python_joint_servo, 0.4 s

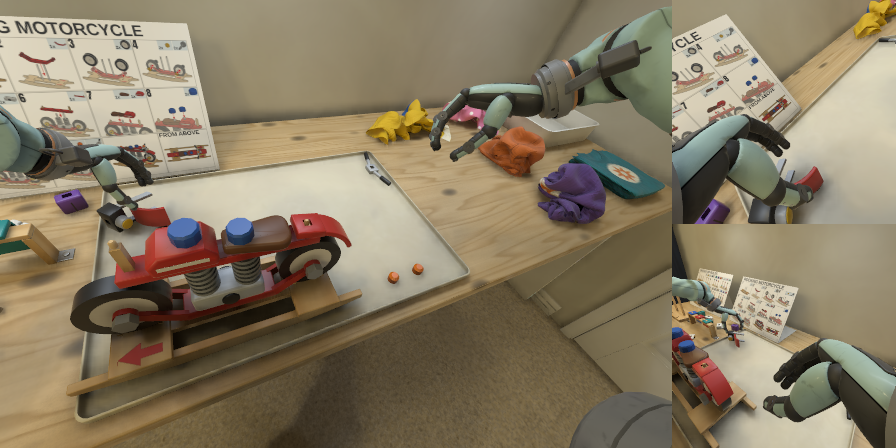R joints 140 120 -109 108 159 -72 28, 468 -337 265, -16 62 -77, 97 26 0, 19, tips 13 24 105, 17 55 105, 4 55 105. L joints 106 54 -86 77 109 -45 46, 692 79 93, -11 -33 -94, -95 32 0, 49, tips 13 -9 105, 18 -70 106, 3 -70 105. Torso joints 114. Base. Head -25 31. Camera 238 -40 451, 58 -37 -73, -41 -90 13
right.servo_j([2.448, 2.088, -1.900, 1.888, 2.778, -1.257, 0.494])
right.gripper.move(0.019)
right.move_thumb(0.013, 0.024, 0.105)
right.move_index(0.017, 0.055, 0.105)
right.move_middle(0.004, 0.055, 0.105)
left.servo_j([1.848, 0.939, -1.508, 1.350, 1.911, -0.792, 0.807])
left.gripper.move(0.049)
left.move_thumb(0.013, -0.009, 0.105)
left.move_index(0.018, -0.070, 0.106)
left.move_middle(0.003, -0.070, 0.105)
torso.move(0.114)
base.move(0.000, 0.000, 0.000)
head.move(-0.442, 0.539)

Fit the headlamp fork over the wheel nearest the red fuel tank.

right.servo_j([2.447, 2.087, -1.901, 1.887, 2.779, -1.256, 0.493])
right.move_thumb(0.012, 0.024, 0.105)
right.move_index(0.017, 0.054, 0.105)
right.move_middle(0.004, 0.056, 0.105)
left.servo_j([1.837, 0.935, -1.510, 1.350, 1.897, -0.779, 0.808])
left.gripper.move(0.042)
left.move_thumb(0.013, -0.014, 0.105)
left.move_index(0.018, -0.065, 0.106)
left.move_middle(0.003, -0.064, 0.105)
